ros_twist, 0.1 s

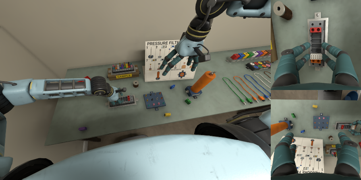R 372 -252 329, 0 0 -100, 0 100 0, 112, tips 19 -66 131, 19 66 131, -19 66 131, -19 -66 131. L 405 40 77, 15 -28 -95, -98 3 -17, 27, tips 19 22 131, 19 -22 131, -19 -24 131, -19 24 131. Base. Head -11 58. Camera 121 -15 616, 52 -10 -85, -19 -98 0

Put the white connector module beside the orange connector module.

right_twist: {linear: {x: 0.000, y: 0.004, z: 0.001}, angular: {x: 0.00, y: 0.00, z: 0.00}}
right_gripper: {position: 0.112}
right_thumb: {thumb_x: 0.000, thumb_y: 0.000, thumb_z: 0.000}
right_index: {index_x: 0.000, index_y: 0.000, index_z: 0.000}
right_middle: {middle_x: 0.000, middle_y: 0.000, middle_z: 0.000}
right_ring: {ring_x: 0.000, ring_y: 0.000, ring_z: 0.000}
left_twist: {linear: {x: -0.010, y: -0.003, z: -0.001}, angular: {x: 0.00, y: 0.00, z: 0.00}}
left_gripper: {position: 0.028}
left_thumb: {thumb_x: 0.000, thumb_y: 0.000, thumb_z: 0.000}
left_index: {index_x: 0.000, index_y: 0.000, index_z: 0.000}
left_middle: {middle_x: 0.000, middle_y: 0.000, middle_z: 0.000}
left_ring: {ring_x: 0.000, ring_y: -0.010, ring_z: 0.000}
cmd_vel: {linear: {x: 0.000, y: 0.000}, angular: {z: 0.00}}
head: {pan: 0.00, tilt: 0.00}
